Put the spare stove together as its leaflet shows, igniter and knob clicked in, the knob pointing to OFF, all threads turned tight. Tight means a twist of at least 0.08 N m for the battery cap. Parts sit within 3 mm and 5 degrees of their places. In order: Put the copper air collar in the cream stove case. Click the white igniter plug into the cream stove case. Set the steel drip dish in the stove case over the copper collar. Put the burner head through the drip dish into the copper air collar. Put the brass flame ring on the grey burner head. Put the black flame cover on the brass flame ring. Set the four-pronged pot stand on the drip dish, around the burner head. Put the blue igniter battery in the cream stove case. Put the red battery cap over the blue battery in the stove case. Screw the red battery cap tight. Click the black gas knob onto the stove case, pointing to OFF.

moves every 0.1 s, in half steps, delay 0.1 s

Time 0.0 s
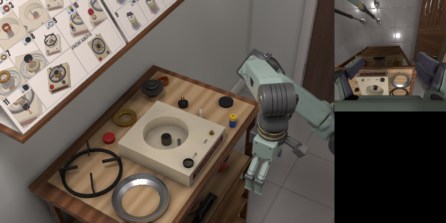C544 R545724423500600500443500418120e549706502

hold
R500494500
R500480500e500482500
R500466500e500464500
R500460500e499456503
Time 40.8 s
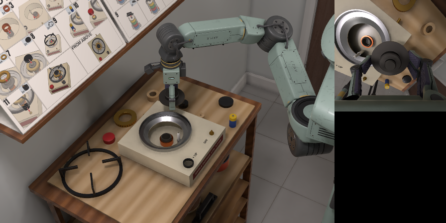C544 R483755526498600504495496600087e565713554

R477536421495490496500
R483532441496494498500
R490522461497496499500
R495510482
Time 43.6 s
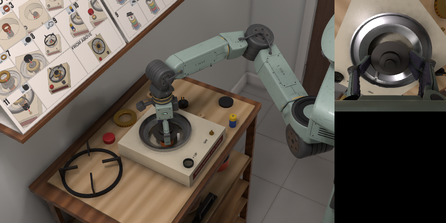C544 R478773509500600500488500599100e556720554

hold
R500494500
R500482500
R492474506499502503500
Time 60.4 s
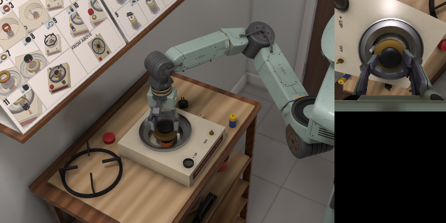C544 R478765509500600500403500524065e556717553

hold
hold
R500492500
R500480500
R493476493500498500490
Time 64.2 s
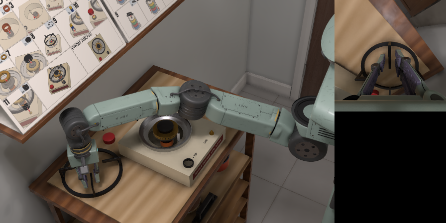C544 R419777465500600500402500479025e502729498

hold
hold
hold
hold
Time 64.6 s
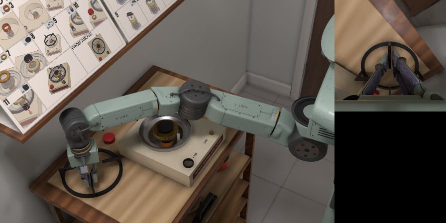C544 R419777465500600500402500479007e502729498

hold
hold
hold
hold
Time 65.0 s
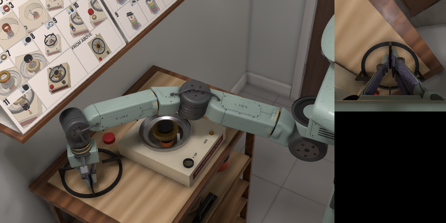C544 R419777465500600500402500479006e502729498

hold
hold
R503488498500496500500
R508476494501494502500
R518468487508488504500
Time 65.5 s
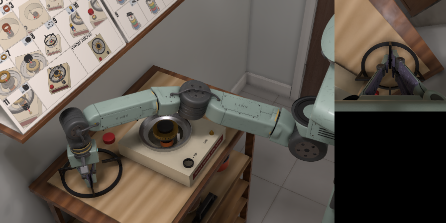C544 R419776465500600500403500477006e502728498

R528464481512480506500
R536458478515472504500
R542450480514470503500
R550448492512476499500
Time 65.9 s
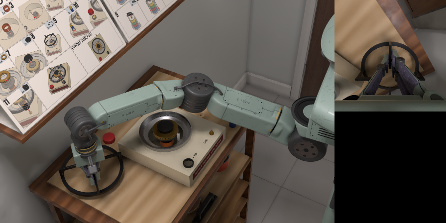C544 R424770461496600507406499465006e504724501

R559446505508484497500
R570450527505496497500
R582456545501506494500
R589464555498512494500
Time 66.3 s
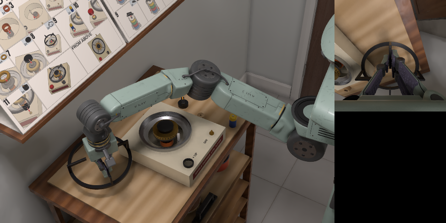C544 R436759462496599512411502454006e510716508

R593468560498516494500
R590474559497516495500
R591480561497518495500
R589492562493518497500
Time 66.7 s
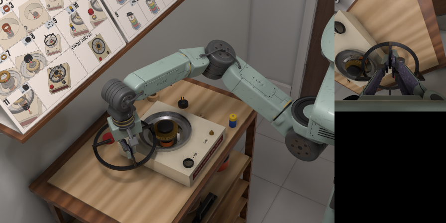C544 R455753474499599510407503463006e523711525

R588500563492516498500
R584508561490516500500e590506577
R571512550491514501500e582510562
R552512537493510500500e562512544
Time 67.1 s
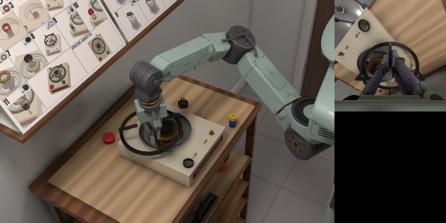C544 R475753488500600503403501475006e544711544

R535508527496506501500
R517504515497504499500
hold
hold
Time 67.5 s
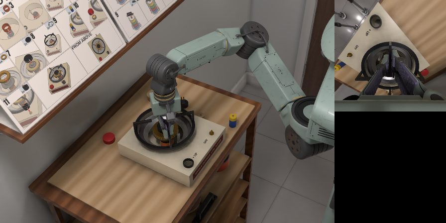C544 R481755493500600500402500478006e550713548

hold
hold
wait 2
R502504499503500501500
R502508499
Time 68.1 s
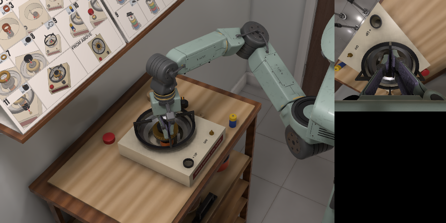C544 R481755493500600500402500479006e550713548

R502516499
R500522500
R500522500
R501516502
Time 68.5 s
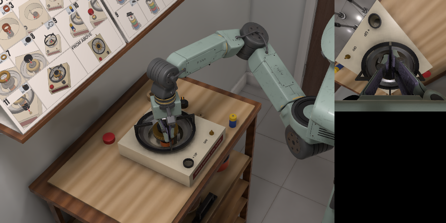C544 R481759493500600500402500479006e550714549

R500508500
R500502500
hold
hold
R500500500500500500515
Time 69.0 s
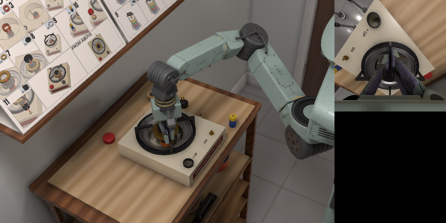C544 R481761493500600500402500479006e550715550

hold
hold
hold
hold
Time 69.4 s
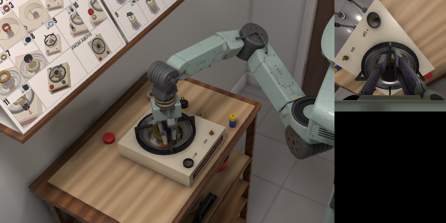C544 R481761493500600500402500479021e550715550

hold
R500492500
R500478500
R504470502500498500504
R513472505500496500500
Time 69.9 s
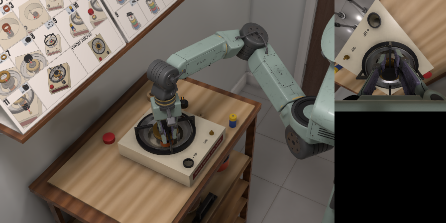C544 R481758493500600500402500479021e550714549

R530482516500494500507
R551492525498488501500
R573504535498484501506
R588514543499480498500
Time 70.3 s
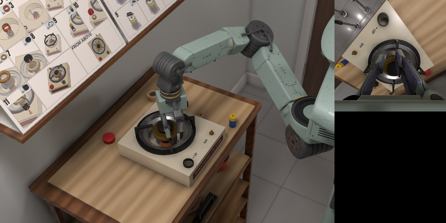C544 R487755495499600500403499474030e555714552

R593522547501478497508
R596528550499478498500e609526531
R594528554499480498504e621516521
R590528559499482498500e628510509
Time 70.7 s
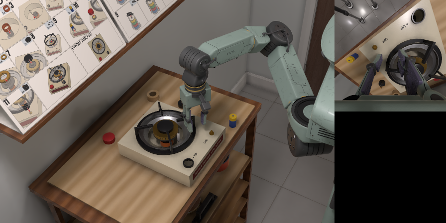C544 R506759505499600499408499460041e575721560

R586530565501484497500e628516502
R582532570502486499500e629514489
R577532569502488499500e621516482
R568532560502490499500e603522480
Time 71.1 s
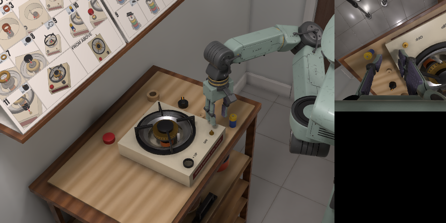C544 R524765518499600499414499449042e602724560

R553528548502492499500e583508476
R539522536502494499500e561496475
R522512521502496499500e533496484
R508506509e511502495
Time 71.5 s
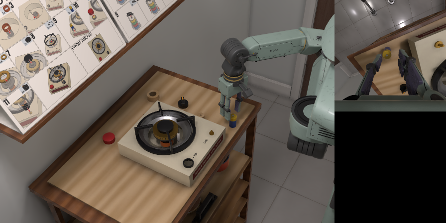C544 R536771529500600500417500444042e621727555

hold
hold
hold
hold
R499504498
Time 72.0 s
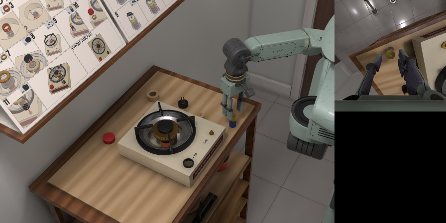C544 R537771530500600500418500443042e622727555

R498508497
R499514498
R499516498
R502516499
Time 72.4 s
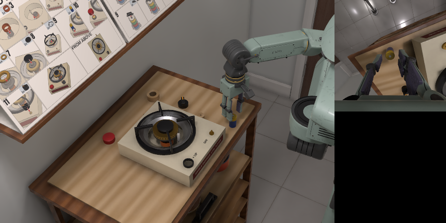C544 R536773529500600500418500443042e622727555

R500514500
hold
R500502500
hold
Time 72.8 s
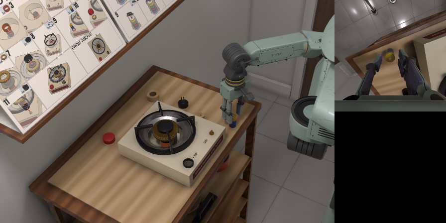C544 R536776529500600500418500443042e622729555

R502500499500500500473
hold
R500500500
hold
hold
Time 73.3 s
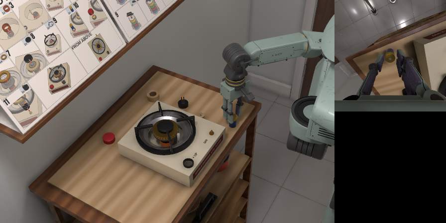C544 R537776529500600500418500443029e622729555

hold
hold
hold
hold
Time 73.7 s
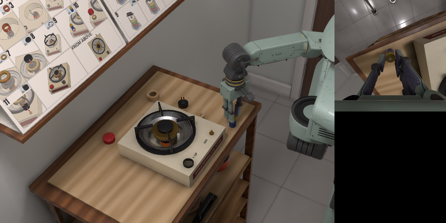C544 R537776529500600500418500443025e622729555

hold
hold
hold
R499484498
R495466493500498500500
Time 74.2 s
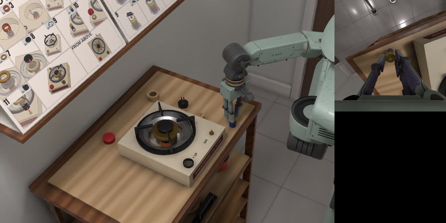C544 R537776529500600500418500443024e622729555

R485448479500494500500
R475438464501492497500
R465430449501490497500e438438502
R458430439502488499500e430436497
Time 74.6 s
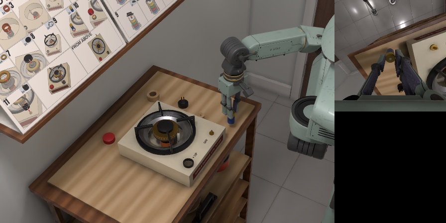C544 R534766525500600501420501441024e617723556

R451442429500486500500e420442497
R445456424500484500500e409448495
R441474422498484501500e397472503
R439484416498486501500e386488504
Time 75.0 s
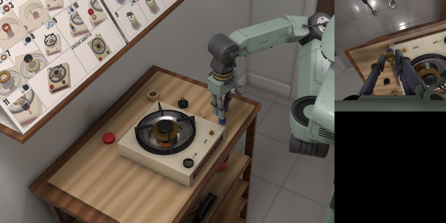C544 R524754511501600502426502433024e600710555

R436494415498486501500e375504502
R436500415498486501500e373508493
R438506417498486501500e381504483
R438508417498486501500e380514478
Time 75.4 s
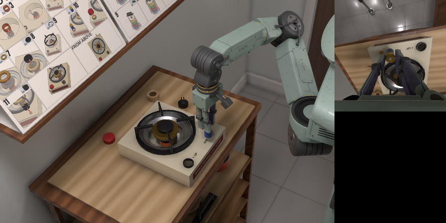C544 R511752494501600501433502426024e575709554

R443510425498488501500e395514475
R450512435498490501500
R461512451499492503500
R476510468499494503500
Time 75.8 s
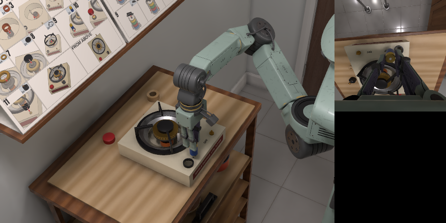C544 R499754478501600501440501420024e552710548

R487506485
hold
hold
hold
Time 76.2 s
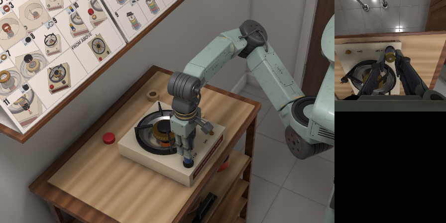C544 R496755473500600500442500418024e548710546

hold
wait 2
R500502500
R502508499
R502512499
